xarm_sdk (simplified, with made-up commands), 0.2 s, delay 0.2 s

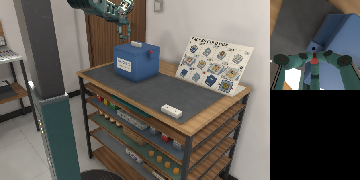R 523 434 1106, 1 -6 -100, 14 -99 7, 10, tips 0 -14 150, 10 6 151, -13 7 151. Base. Camera -265 -881 1438, 50 75 -44, 83 -56 0
arm.set_servo_cartesian([522.7, 434.1, 1105.6, 176.2, -0.3, 8.2])
arm.set_gripper_position(58)
arm.move_thumb(0.0, -14.0, 150.3)
arm.move_index(9.8, 5.7, 150.7)
arm.move_middle(-12.7, 7.3, 151.2)
base.move(0.0, 0.0, 0.0)

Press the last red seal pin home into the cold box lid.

arm.set_servo_cartesian([523.3, 432.6, 1096.1, 179.7, 0.3, 8.5])
arm.set_gripper_position(181)
arm.move_thumb(0.0, 14.7, 131.5)
arm.move_index(-27.2, -9.3, 119.7)
arm.move_middle(27.3, -12.7, 113.2)
